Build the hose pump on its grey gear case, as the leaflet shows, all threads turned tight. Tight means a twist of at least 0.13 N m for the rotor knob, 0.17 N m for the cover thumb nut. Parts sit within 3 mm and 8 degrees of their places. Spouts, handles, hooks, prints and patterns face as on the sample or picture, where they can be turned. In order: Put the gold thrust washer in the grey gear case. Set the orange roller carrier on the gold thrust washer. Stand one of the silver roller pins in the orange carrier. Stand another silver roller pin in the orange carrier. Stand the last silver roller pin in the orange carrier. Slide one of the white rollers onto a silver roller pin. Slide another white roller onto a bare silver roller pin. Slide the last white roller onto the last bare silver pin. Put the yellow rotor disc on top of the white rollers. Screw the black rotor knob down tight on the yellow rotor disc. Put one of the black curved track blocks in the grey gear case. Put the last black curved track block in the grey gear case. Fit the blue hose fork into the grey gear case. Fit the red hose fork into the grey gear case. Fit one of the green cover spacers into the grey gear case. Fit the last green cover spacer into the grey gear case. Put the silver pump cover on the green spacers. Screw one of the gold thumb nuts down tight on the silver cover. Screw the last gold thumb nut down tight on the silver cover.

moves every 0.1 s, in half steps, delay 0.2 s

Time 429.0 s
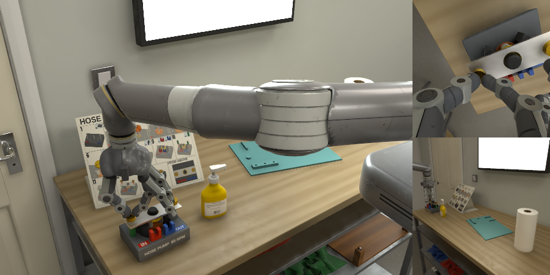C528 R453647439500600500600500506000t500487676i530595676m500510679r470597676e530561378

R499500496498602501500
R497500497498602501500
R498500499500574500500
R499500498500532500500
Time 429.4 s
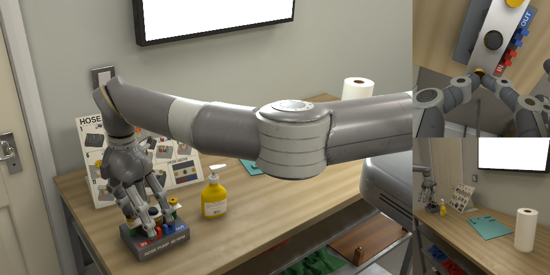C528 R453648438500600500575500433000t500487676i530595676m500510679r470597676e530569376

hold
hold
R500498500500494500500t500513494i500501500m500480489
R500494500500490500500t500508496i500509496m500486493r500508496
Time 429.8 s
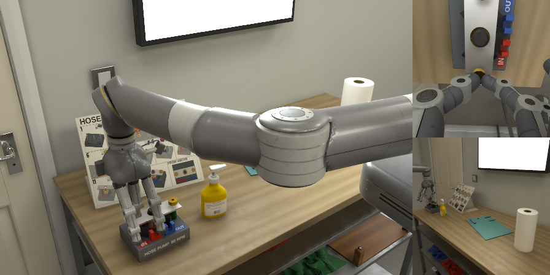C528 R453648438500600500556500417000t500486676i530595676m500510679r470597676e530572376

R500494500500486500500t500501498i500517491m500498497r500516490
R500494500498478501500t500496500i500522486m500505499r500524484e496496501
R501494502500446500500t500496500i500520486m500506500r500519486
R503498503500414500500i500514489r500512490
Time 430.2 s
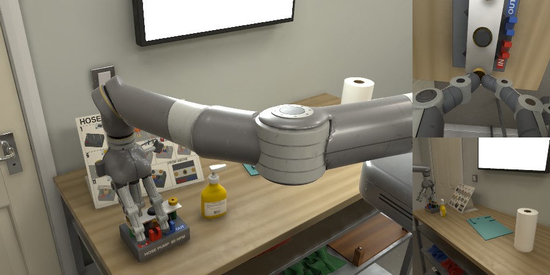C528 R453647437500600500563500423000t500486675i530607670m500510677r470608670e530571376

R503500503500400500500
R501500504500398500500e498470509
R501498502500396500500i500502498
R501498502500398500500
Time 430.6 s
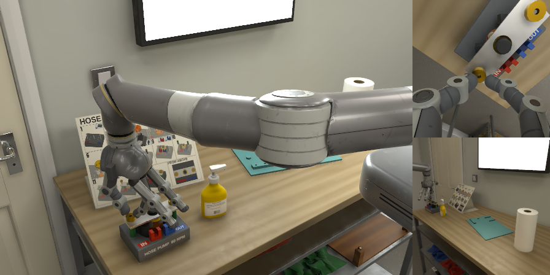C528 R453647438500600500597500476010t500482676i530623659m500515678r470624657e530565377

R501498504500398500500
R499500504500398500500e500470515
R499500502500398500500
R498500501500398500500i500503497
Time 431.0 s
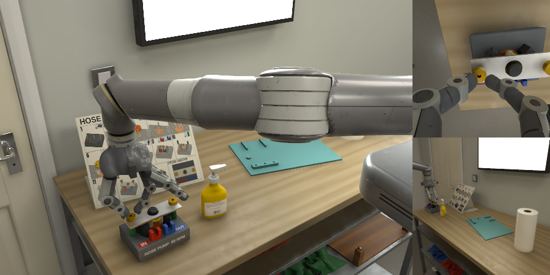C528 R453647439500600500585500553010t500482676i530623659m500516678r470624657e530557380

R498498501500398500500e501470518
R499498502500398500500
R498500501500398500500
R498498501500398500500e502470522
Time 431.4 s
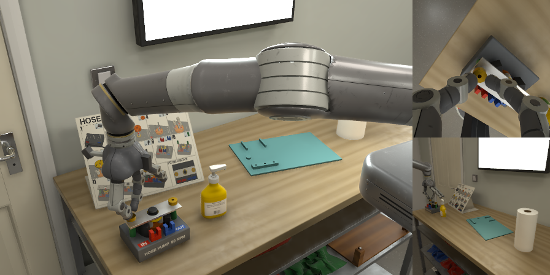C528 R453647439500600500523500597010t500482676i530623659m500516678r470624657e530550384

R499498498500398500500
R499500498500398500500
R498500499500398500500e502476524
R498498499500398500500
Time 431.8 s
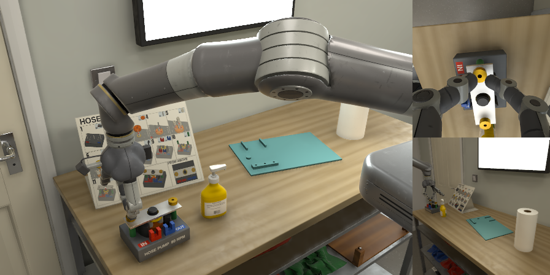C528 R452647439500600500447500585010t500482676i530622659m500516678r470624657e531543389

R499498496500398500500
R501498498500398500500e503476526
R501500498499398498500
R499500498500398500500
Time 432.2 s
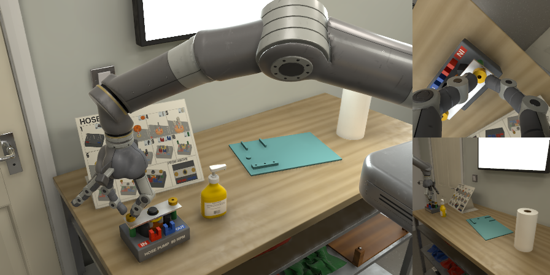C528 R452647438500600500402500522010t500482676i530622659m500516678r470624657e531537395

R502500499500398500500e502482529
R504498499500398500500
R503500497500398500500
R501500498500404500500e503488526
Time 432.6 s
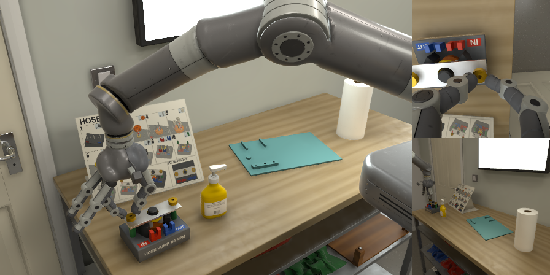C528 R452647438500600500416500446010t500482676i530622659m500516678r470624657e532533401

R502502499499436498500
R502504499500472500500
R500502500500492500500
hold
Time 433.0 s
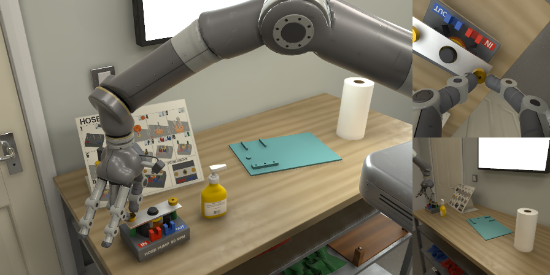C528 R452647437500600500460500408010t500482676i530622659m500516678r470624657e533530407

hold
hold
R500502500500504500500t500505500i500502498m500495500
R501502502500508500500
R501502502500514500500m500495500
